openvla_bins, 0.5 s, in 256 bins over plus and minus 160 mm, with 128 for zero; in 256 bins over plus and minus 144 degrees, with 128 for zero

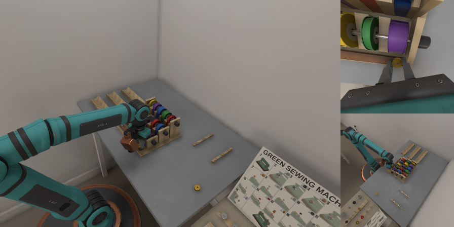R -159 162 1046, -6 79 61, 85 36 -38, 26. Camera 811, 6 -79 -61

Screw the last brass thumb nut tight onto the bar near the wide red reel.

128 127 127 128 128 128 96
